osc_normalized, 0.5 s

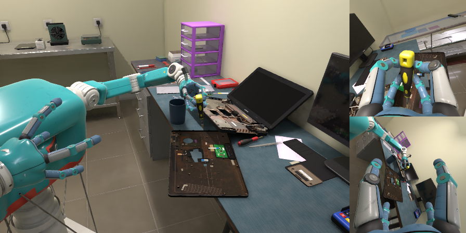R 418 -85 305, -1 100 -7, 98 2 20, 126, tips 0 -73 123, 72 0 123, 0 72 123, -72 0 123. L 501 422 182, 72 -63 -28, -48 -75 46, 32, tips 0 23 122, 25 0 122, 0 -23 122, -21 0 122. Camera 782 -343 564, -39 79 -47, 89 45 0

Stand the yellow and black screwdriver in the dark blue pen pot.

[0.000, 0.000, 0.000, 0.000, 0.000, 0.000, -1.00, 0.000, 0.000, 0.000, 0.000, 0.000, 0.000, 0.000, 0.000, 0.000, 0.000, 0.000, 0.000, -0.513, 0.491, 0.387, -0.457, -0.169, 0.570, 0.72, 0.000, 0.000, 0.000, 0.000, 0.000, 0.000, -0.006, 0.000, 0.000, 0.000, 0.000, 0.000]
